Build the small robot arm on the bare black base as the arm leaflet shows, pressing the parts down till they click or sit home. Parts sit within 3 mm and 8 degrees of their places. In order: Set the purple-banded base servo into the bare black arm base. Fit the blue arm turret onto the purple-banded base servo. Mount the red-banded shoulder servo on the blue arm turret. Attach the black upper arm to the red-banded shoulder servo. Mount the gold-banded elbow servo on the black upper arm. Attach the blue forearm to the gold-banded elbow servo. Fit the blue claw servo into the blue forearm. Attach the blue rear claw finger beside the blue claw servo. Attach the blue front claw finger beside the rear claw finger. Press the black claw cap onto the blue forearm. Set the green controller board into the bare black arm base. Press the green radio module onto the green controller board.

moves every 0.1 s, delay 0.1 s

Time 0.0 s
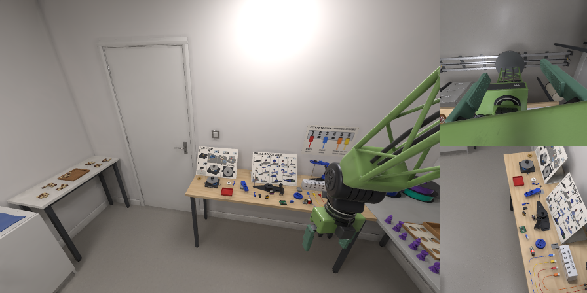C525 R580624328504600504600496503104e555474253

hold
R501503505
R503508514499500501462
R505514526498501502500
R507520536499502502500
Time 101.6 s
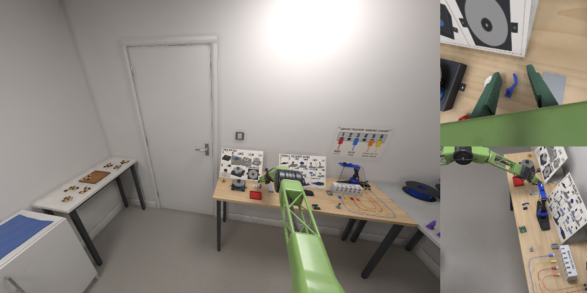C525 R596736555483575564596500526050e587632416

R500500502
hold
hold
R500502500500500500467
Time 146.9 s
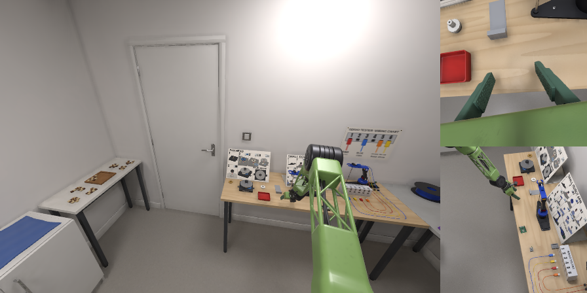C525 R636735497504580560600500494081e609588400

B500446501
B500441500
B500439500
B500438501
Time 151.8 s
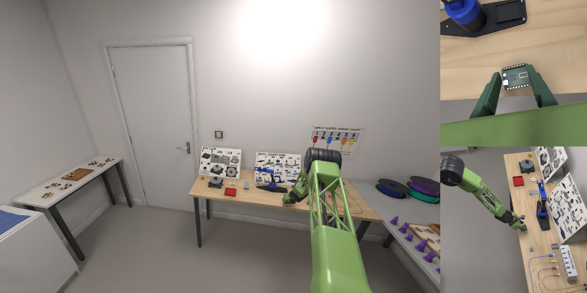C525 R637738499504580560600500493050e612592401

R504492529
R504494527500502500500
R504495524
R503497521500502499500
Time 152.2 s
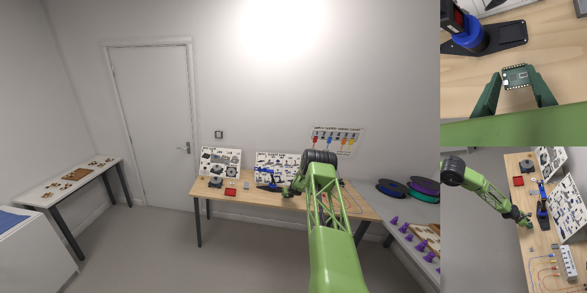C525 R638735510506580559599500490050e609595402

R503498519
R502498519501502500500
R503498518
R503498517500501500500
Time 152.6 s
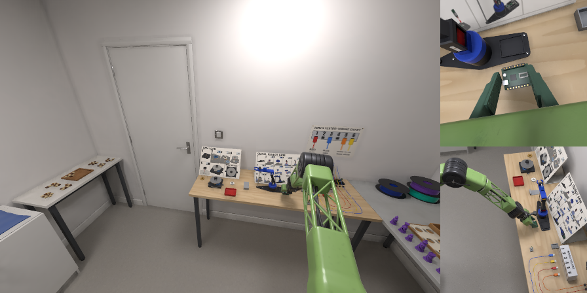C525 R639734518508580560599500487050e608600404

R502499518500502500500
R502499520
R503499521500502500500
R504500523500502500500
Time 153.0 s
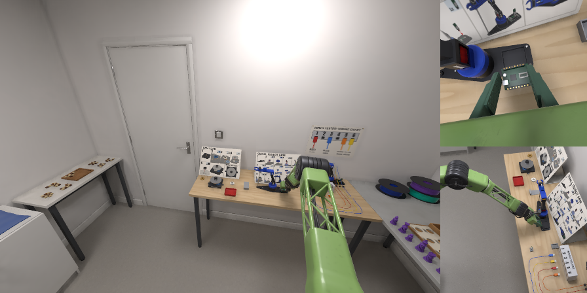C525 R640734527509580559599500485050e607606406

R504503526500502500500
R503506524500502500500
R502511517501502500500
R501512509
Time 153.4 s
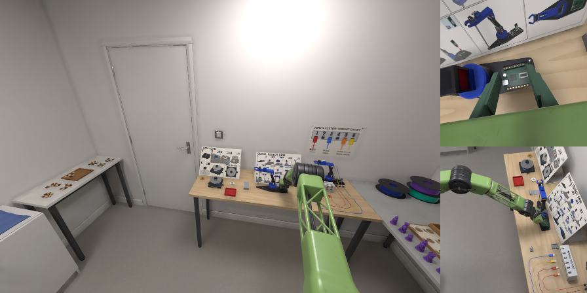C525 R642736537511580559598500482050e606617409

R500510503
R500505501
hold
hold
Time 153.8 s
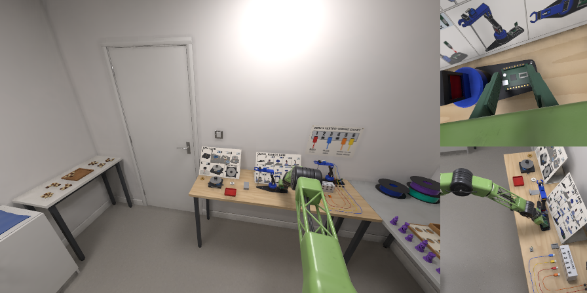C525 R642739538511580559598500482050e606623410

hold
R500500499
R500503499
R500504499
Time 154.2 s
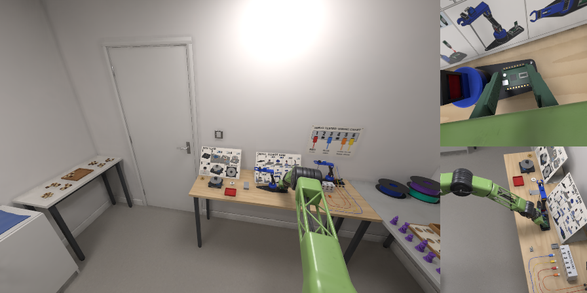C525 R642739538511580559598500482050e606623410

R500505500
R500505500
R500505500
R500505500
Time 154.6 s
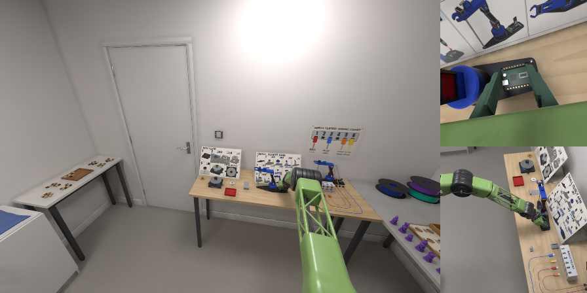C525 R642742538511580559598500482050e606625410

R499506500
R499507500
hold
hold
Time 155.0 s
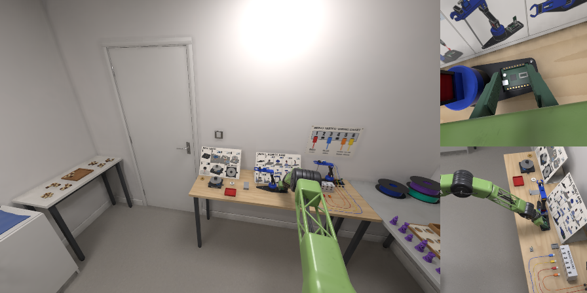C525 R642742539511579560598500482050e606626411

R499503499
R499501499499500500515
R499500499499500500508
hold
hold
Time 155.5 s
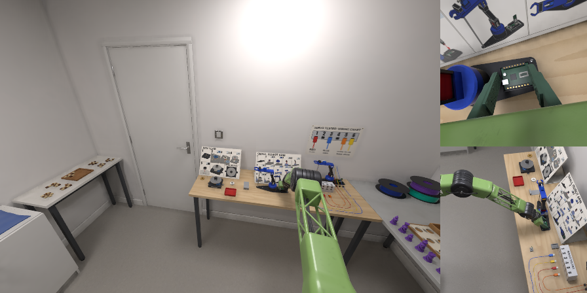C525 R642742538511580559598500482058e606625410

hold
R501499500
R500498500
hold
